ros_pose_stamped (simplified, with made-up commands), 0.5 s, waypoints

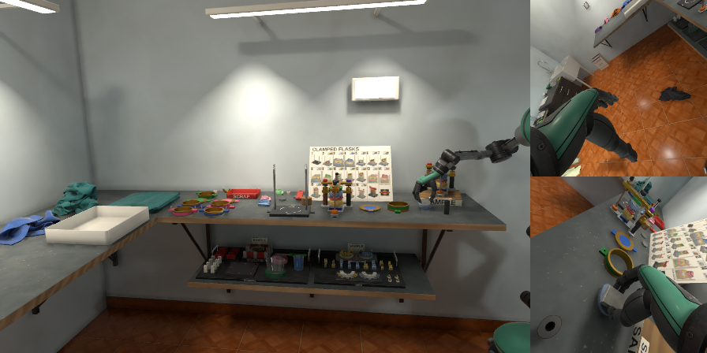R 466 -370 47, 0 1 -100, 96 -27 0, 33, tips 16 22 124, 23 70 125, 7 69 126, -10 43 56, -22 42 50. L 398 332 336, 0 1 -100, -100 -1 0, 96, tips 15 12 123, 21 -106 124, 4 -106 125, -13 -107 122, -28 -104 102. Base. Camera 1334 1378 523, -7 -98 -19, -100 8 -3
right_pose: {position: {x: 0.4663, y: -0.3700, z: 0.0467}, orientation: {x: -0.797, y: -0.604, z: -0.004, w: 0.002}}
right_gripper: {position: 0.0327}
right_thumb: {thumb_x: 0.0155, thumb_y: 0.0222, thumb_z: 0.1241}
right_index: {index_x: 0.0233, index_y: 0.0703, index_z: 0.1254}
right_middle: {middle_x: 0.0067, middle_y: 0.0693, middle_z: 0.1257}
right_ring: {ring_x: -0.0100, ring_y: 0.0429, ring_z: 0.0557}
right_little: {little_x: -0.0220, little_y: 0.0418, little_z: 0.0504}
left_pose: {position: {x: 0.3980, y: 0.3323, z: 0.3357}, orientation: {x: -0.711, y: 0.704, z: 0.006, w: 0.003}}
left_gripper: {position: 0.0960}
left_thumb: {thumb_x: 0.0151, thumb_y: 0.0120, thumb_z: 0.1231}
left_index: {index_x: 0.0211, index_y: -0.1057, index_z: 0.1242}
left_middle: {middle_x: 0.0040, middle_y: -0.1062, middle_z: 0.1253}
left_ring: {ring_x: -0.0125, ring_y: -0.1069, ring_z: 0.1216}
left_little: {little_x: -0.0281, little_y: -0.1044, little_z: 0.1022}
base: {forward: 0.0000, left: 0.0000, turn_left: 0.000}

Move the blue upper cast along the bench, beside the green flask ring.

right_pose: {position: {x: 0.4665, y: -0.3701, z: 0.0464}, orientation: {x: -0.796, y: -0.605, z: -0.002, w: 0.001}}
right_gripper: {position: 0.0364}
right_thumb: {thumb_x: 0.0155, thumb_y: 0.0198, thumb_z: 0.1244}
right_index: {index_x: 0.0236, index_y: 0.0727, index_z: 0.1256}
right_middle: {middle_x: 0.0066, middle_y: 0.0719, middle_z: 0.1259}
right_ring: {ring_x: -0.0104, ring_y: 0.0423, ring_z: 0.0559}
right_little: {little_x: -0.0213, little_y: 0.0410, little_z: 0.0511}
left_pose: {position: {x: 0.3980, y: 0.3323, z: 0.3356}, orientation: {x: -0.710, y: 0.704, z: 0.006, w: 0.003}}
